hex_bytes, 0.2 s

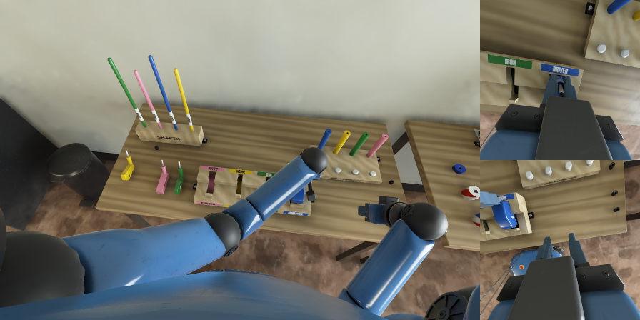R 387 684 238, 4 91 41, 99 0 -11, 34. L 217 768 400, 7 96 28, 99 -4 -12, 14. Base. Camera 872, 0 85 52, 100 0 0

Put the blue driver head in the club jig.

800800800800800800A2E7F280981083682581EFFF800800800
